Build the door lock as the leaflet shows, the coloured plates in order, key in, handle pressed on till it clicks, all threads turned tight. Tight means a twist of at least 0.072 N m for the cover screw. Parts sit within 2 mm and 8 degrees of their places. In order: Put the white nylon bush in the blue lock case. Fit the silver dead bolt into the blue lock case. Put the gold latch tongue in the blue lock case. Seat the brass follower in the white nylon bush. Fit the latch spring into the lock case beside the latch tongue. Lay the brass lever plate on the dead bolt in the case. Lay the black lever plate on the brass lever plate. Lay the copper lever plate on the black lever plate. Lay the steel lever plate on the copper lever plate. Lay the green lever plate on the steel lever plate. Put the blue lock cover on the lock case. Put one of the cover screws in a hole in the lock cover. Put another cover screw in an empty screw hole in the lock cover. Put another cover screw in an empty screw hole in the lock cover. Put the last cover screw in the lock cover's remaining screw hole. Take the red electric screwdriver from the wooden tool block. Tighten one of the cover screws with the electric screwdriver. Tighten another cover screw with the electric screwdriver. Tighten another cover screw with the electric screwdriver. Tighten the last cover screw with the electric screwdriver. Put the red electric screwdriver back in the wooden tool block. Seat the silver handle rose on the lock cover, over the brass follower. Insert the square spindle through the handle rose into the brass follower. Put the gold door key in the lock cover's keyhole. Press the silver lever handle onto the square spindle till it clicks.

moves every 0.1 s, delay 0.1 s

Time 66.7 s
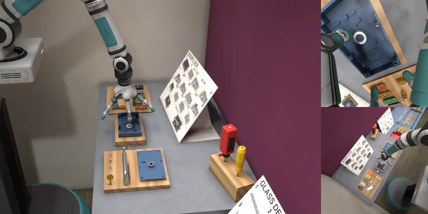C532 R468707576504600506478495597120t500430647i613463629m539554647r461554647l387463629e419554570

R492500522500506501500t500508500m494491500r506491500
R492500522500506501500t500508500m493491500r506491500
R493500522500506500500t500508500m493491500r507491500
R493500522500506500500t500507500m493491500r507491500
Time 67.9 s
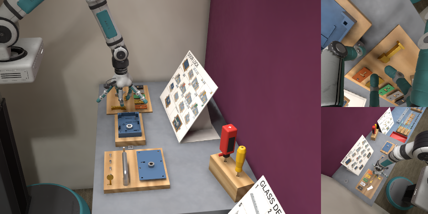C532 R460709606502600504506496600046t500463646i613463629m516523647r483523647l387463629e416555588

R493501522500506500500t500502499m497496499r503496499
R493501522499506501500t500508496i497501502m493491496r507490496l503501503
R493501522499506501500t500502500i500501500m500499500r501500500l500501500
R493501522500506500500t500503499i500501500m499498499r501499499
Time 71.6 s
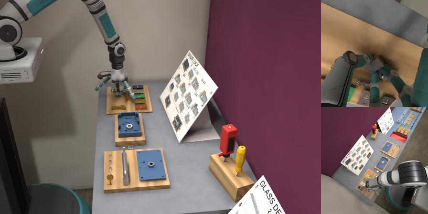C532 R450722647500600500540500592022t500480648i613463629m511515648r489515648l387463629e412570615

Rt500525483i494502505m487482486r512482486l506502505
Rt500527482i494502505m487481485r512481486l508503507
Ri494502505m490480486l506502505
Ri494502505m491480487r510481487l503501502
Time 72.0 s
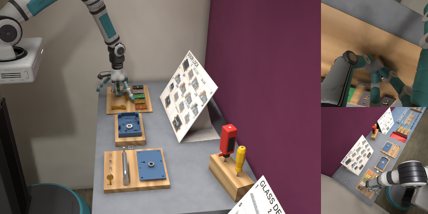C532 R450722647500600500540500592018t500483646i607465634m507515646r492514646l397467637e412570615

Ri494502504m492480487l502501501
Ri494502504r509481487l502500501
R499497499i493502504m492479487r509480487l504501503
R499490499i493502504l506502503
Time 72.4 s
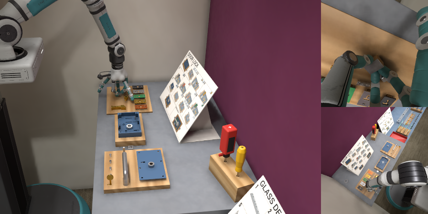C532 R450722647500600500540500592017t500483646i599468639m508514646r492514646l400467639e412570615

R499483499i493502504m493479487r508480487l503501502
R499486499i494502503
R499494499i495502503l503501501
Rm493479487r507480487l502501501
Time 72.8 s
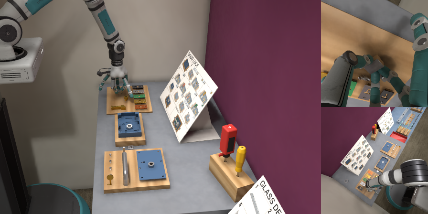C532 R449718647500600500540500592017t500483646i592470644m508514646r492514646l403468642e411566614

hold
Ri508497495m494479487l494498495
Ri510496494l492497494
Ri511496493l491497494
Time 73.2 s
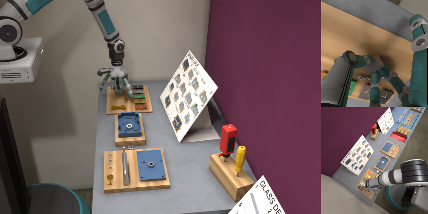C532 R450718647500600500540500592017t500482646i593470643m508514646r492514645l404469641e411566614

Ri511497493m493479487l489496492
Ri510497493l491497492
Ri508497493l493498493
Ri506498494
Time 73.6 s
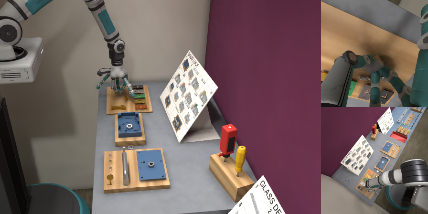C532 R450718647500600500540500592017t500482646i606466635m508514646r492514645l392465632e411566614

Ri505498495l497499498
hold
hold
R502496483499505500500
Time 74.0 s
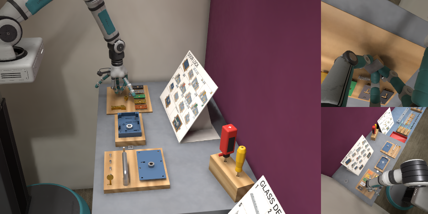C532 R450718647500600500540500592017t500482646i611464629m508514646r492514645l388464629e411566614

R505493466499511500500
R508490451499517500500
R508490445498522500500
R508490443497525499500
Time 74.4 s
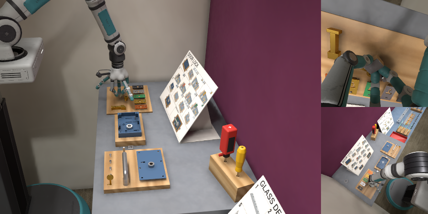C532 R452715632499600499556501583017t500482646i612463629m508514646r492514645l388464629e413563608

R508489443497527499500
R508489443497528499500
R508489442497528499500
R509490442497527499500
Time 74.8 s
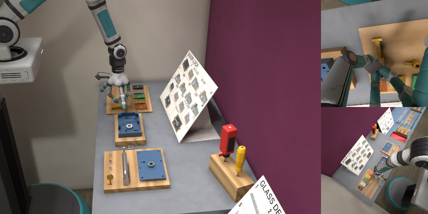C532 R455711608499600495584503554017t500482646i612463629m508514646r492514645l388464629e415557595

R509490443497525499500
R508491448497521499500
R507494454498517499500
R505501464498512499500
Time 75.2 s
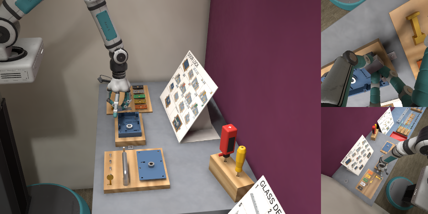C532 R458708585498600493597503522017t500482646i612463629m508514646r492514645l388464629e417553581

R503506475498508499500
R501505488
hold
R499499499500500500500
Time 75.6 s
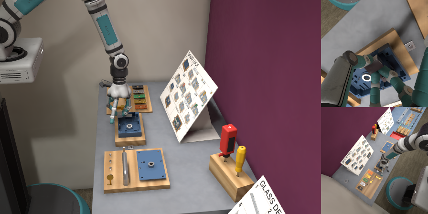C532 R460709576498600491599503513017t500482646i612463629m508514646r492514645l388464629e419554575

hold
hold
R499500499
R499501499
R499502499
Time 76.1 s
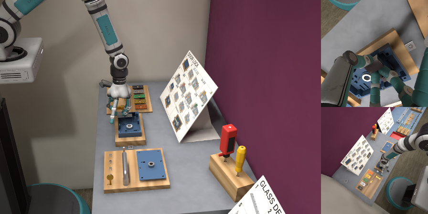C532 R459710576498600491599503513017t500482646i612463629m508514646r492514645l388464629e419554575

R500502499
hold
R499500500
R499499501
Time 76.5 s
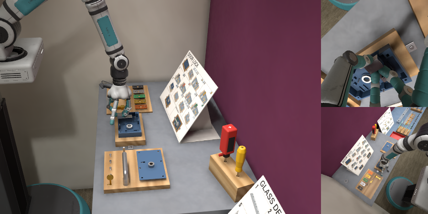C532 R460711576498600491599503513017t500482646i612463629m508514646r492514645l388464629e420555575

R499499501
R499500500502500500500
R499501499504500500500
R499502498506500501500
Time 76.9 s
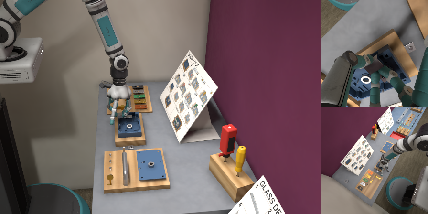C532 R459711576498600492599503513017t500482646i612463629m508514646r492514645l388464629e420555575

R499503497506500501500
R500504497506500501500
R500505498
R499505499
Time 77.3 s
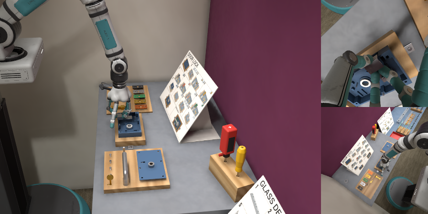C532 R459713576497600500599503513017t500482646i612463629m508514646r492514645l388464629e421556572

R499505499
R499504499
R499503499
R499502499
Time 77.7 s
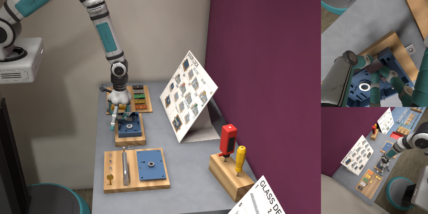C532 R460715576497600501599503513017t500482646i612463629m508514646r492514645l388464629e423558571

hold
hold
hold
Rt500514492m496489494r504490494
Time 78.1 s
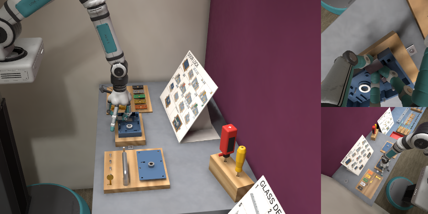C532 R460716576497600501599503513017t500482646i612463629m508514646r492514645l388464629e423559572

Rt500499500m500499500r500499500
Rm501500500r499500500
Rm501501500r499501500
Rt500501499
Rt500500499m501501499r499501499
Rt500498499m502502499r498502499
Rm502502500r498502500
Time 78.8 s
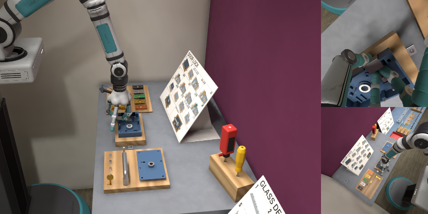C532 R459716576497600501599503513023t500479646i612463629m509516646r491516645l388464629e423559572

hold
Rm502501501r499501501
R500495499t500499501m502501501r498501501l499500500
R499489499m502501501
R499485499i500500501
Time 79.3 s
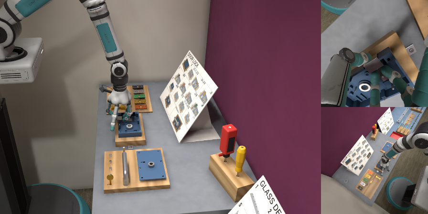C532 R460715576497600501599503513028t500477646i612463629m512518646r488518646l387463629e423558571

R499485500r499500501
R500489500i501500500
Rm501500500r499500500
hold
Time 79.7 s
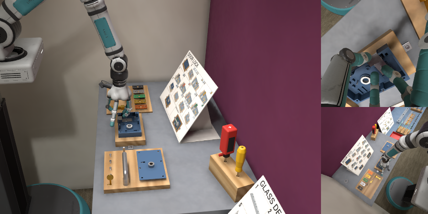C532 R460710576497600501599503513029t500477647i613463629m513518647r487518647l387463629e420554571

R499499499
hold
R499498499500500499500t500498500m501502500r499502500
R498497499499499497500
R498497500499498497500
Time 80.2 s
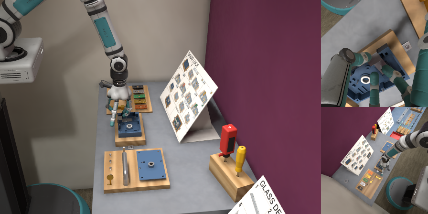C532 R460710576497600501599503513030t500476647i613463629m514519647r487519646l387463629e419554571

hold
R500499499500500499500
R500499499
hold
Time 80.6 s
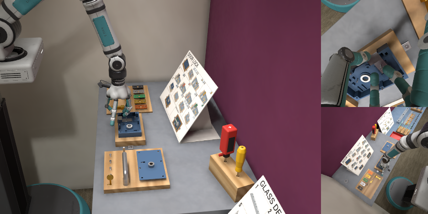C532 R459709576500600500599500514034t500475647i613463629m514520647r486520646l387463629e418553572

R499503499
R499511499500501500500
R499516499
R499515499500501500500
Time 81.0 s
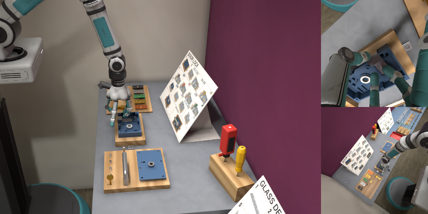C532 R459711576500600500599500514034t500475647i613463629m514520647r486520646l387463629e420554572

R499509499
hold
hold
hold
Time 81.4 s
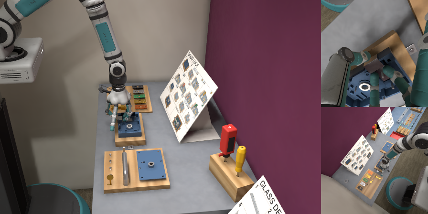C532 R459716576500600500599500513034t500475647i613463629m514520647r486520646l387463629e422558572

Rt500504500m498497500r502497500
Rt500506500m497496500r502496500
Rt500506500m497496500r502496500
Rt500506500m497495500r503496500
Rt500501500m497495500r503496500
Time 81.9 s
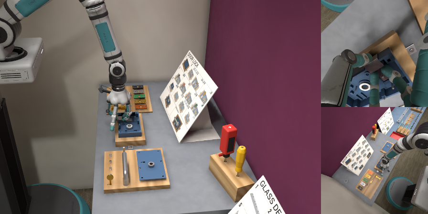C532 R459716576500600500599500513026t500480647i613463629m512517647r487517647l387463629e422558572

Rt500502498m499499499r501499499
Rt500512493i498501502m494492494r505493495l502500501
Rt500522487i495502504m490486489r509486490l504501504
Rt500527483i493502506m487481486r512481487l506502505
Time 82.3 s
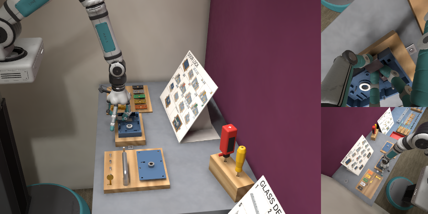C532 R459716576500600500599500513020t500482646i612464630m510515646r490515646l389464631e422558572

R499499499t500525483i493502506m489481486l506502505
Ri495501504l506502505
Rt500524484i497501502m491480487l506502505
Ri497501502r509481488l506502504
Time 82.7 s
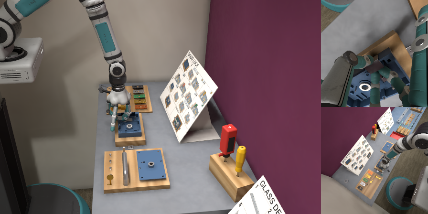C532 R459716576500600500599500513018t500483646i603466638m508515645r491515645l395466636e422558572

Rl506502504
R499494499i497501502l505502503
R499486499i497501502m492480488l506502504
R500484499
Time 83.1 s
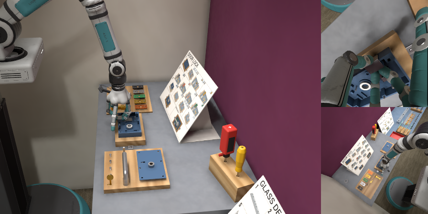C532 R459714576500600500599500513018t500483646i599468640m508515645r491515645l402468641e422557572

Ri498501501r508480488l505501503
R500497499m492479487l502501501
Ri498501501m493479487
Ri497501501r507480487
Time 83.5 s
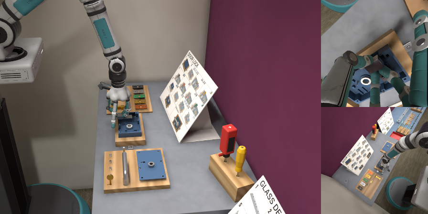C532 R459711576500600500599500513018t500483646i596469642m508515646r491515645l407470644e420555572

Ri505498496l494498495
Ri508497494l492497494
Ri510497493l491497494
Ri509497493l489496492
Ri509497492l490497492
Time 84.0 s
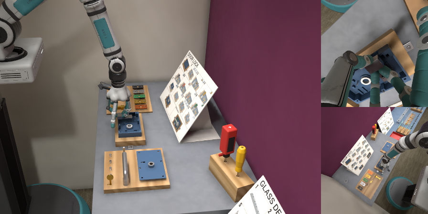C532 R459711576500600500599500513018t500483646i602467638m509515646r491515645l400468639e420555572

Ri507498493l491497493
Rl494498495
Rl497499497
hold
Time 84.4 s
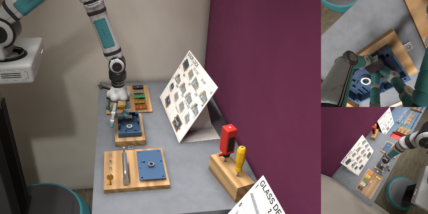C532 R459711576500600500599500513018t500483646i608465631m509515646r491515645l389464630e420555572

hold
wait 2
R500501499500499499500
R500503499
R499505499
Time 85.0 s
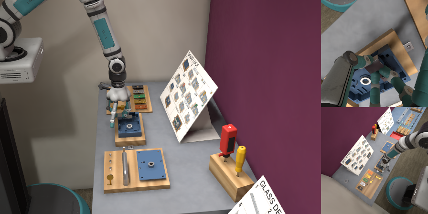C532 R460712576501600500599499514018t500483646i608465632m509515646r491515645l388464629e420555572

R499505499
R499505499
R499505499
R499505499
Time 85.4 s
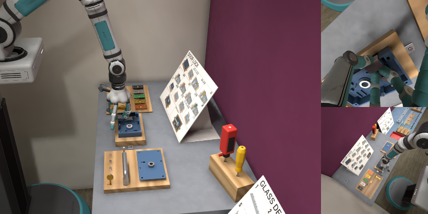C532 R460714576501600500599499514018t500483646i608465632m509515646r491515645l388464629e421557572

R499503499
R499502499
hold
hold
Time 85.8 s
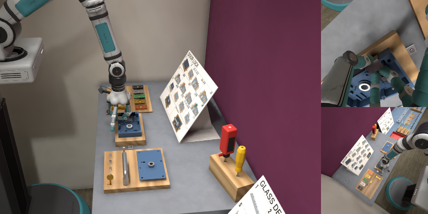C532 R459716576501600500599499514018t500483646i608465632m509515646r491515645l388464629e422558572

hold
Rt500515491i502499499m495487493r505488493
Rt500503499i501500500m499498499r501498499
Rt500499500i499500500m501500500r499500500
R499500499m501500500r499500500
Rt500500499m501500500r499500500
Rt500500499m501500499
Rt500498499m502502499r498502499
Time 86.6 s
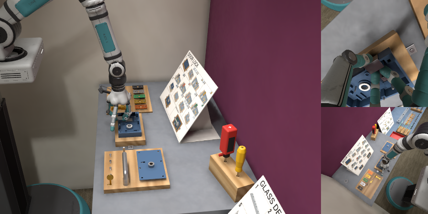C532 R460716576501600500599499514023t500481646i606465633m510517646r490517646l388464629e422558572

hold
Rt500498500
Ri503499499r499500501
R500497499t500499501i502500500m501500501r499500501l499500500
R500490499t500499501i503499499m502500501r499500501l500500501
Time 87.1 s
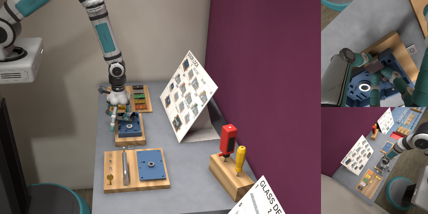C532 R459716576501600500599499514027t500478646i607465632m511518645r489518645l388464629e422558572

R499485499i503499498r499500501l500500501
R499484500r499500501l500500501
R499488500i502499498
hold
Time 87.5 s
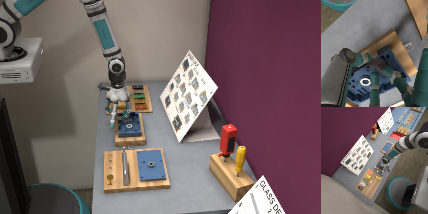C532 R459711576501600500599499514029t500477647i611464630m513518646r487518647l387463629e420554572

Rl499500499
Rl498499498
hold
R498497503501497500500t500503500m499499501r502497500
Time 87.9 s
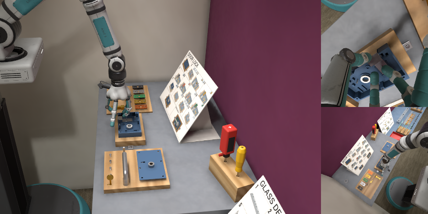C532 R459710576501600500599499514029t500477647i612463629m513518646r487518647l388464630e419554572

R496494512500488500500t500501499m501500500r501499499
R494493521500478500500t500506497i499501502m497496498r503495497l501501501
R492496526500471500500t500502500i501500500m499498500r501498500l500501500
R492501527500467500500t500502499i500500501m499498499r501498499
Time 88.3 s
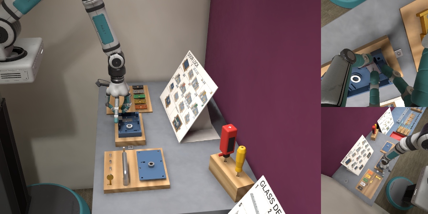C532 R458708582501600500593499535022t500481645i613463629m512516646r489515645l388464630e417552575

R493503526500465501500t500506497i497501503m496495497r504495497l503501503
R493503524500465501500t500498501i499500500m500501501r499501501l500499499
R493503523500466500500t500498501m501501501r499501501
R493503523500466500500t500503499i499500501m498497499r502497499l501500501
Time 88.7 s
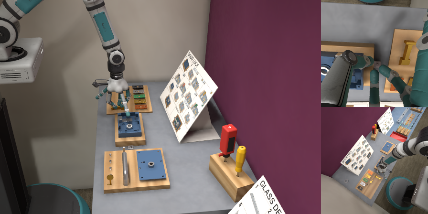C532 R455710594500600500564500577018t500483645i611464631m510514645r490513645l389464631e417553582

R493503524501466500500t500512493i498501502m493491494r507491494l503501502
R493503525501466500500t500514492i495502504m492490493r508490493l505502504
R492504526500465500500t500494504i504499496m503504503r497505503l496499496
R492506525500468500500t500493505i504499496m502504503r498504503l496499496
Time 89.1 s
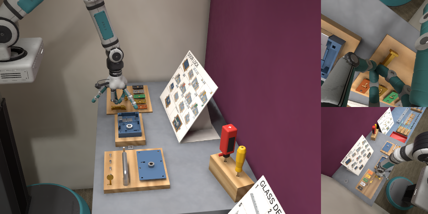C532 R453711604500600500519500598001t500493639i606466635m507507641r494507641l394465635e416554589

R494510521500476500500t500489507i506498494m504507505r496508505l494498495
R496511514501484500500
R498506506501492500500
Rt500499500
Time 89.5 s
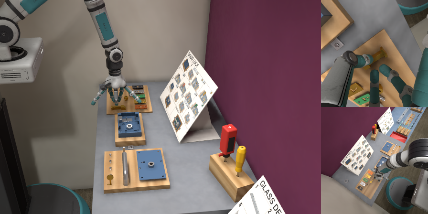C532 R451716613500600500486500599020t500482647i612464629m511514647r490514646l387463629e416558596

hold
R498499499
R499502499
R499509500
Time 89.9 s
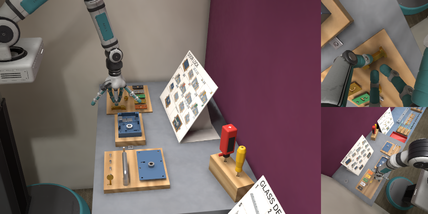C532 R451716613500600500486500599021t500481647i613464629m511515647r489515647l387463629e416558596

R499515499
R499514499
R499510499
hold
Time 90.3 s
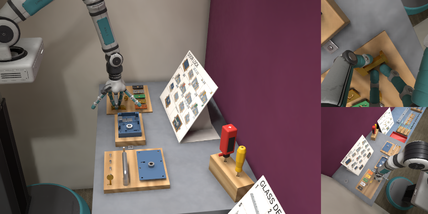C532 R451721613500600500486500599021t500481647i613464629m511515647r489515647l387463629e419563597

hold
hold
Rt500503500m498497500r501498500
Rt500505500m497496500r503496500
Rt500505500m496495500
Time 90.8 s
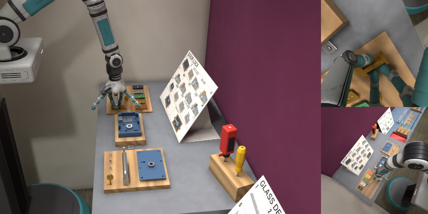C532 R451722613500600500486500599020t500482647i613464629m511515647r490515647l387463629e419563598

Rt500505500m496495500r503495500
Rt500505500m496495499r503495500
Rt500500499m499498499r503495500
Rt500503498m497496498r502497498
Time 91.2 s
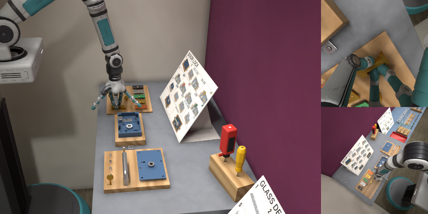C532 R451722613500600500486500599010t500487647i613464629m507510648r492510648l387463629e419563598

Rt500510494i499500502m494492494r505493494l502501502
Rt500517490i497501503m491488491r508490491l505502505
R500499499t500518489i494502505m490487490r509488490l507502506
Ri494502505l507502506
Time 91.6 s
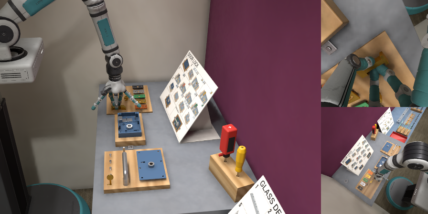C532 R451722613500600500486500599007t500488646i612464630m506509647r493509647l389464631e419564598

Ri494502505l506502505
Ri494502505l506502505
Ri494502504
R499498499i494502504m491487491l504501502
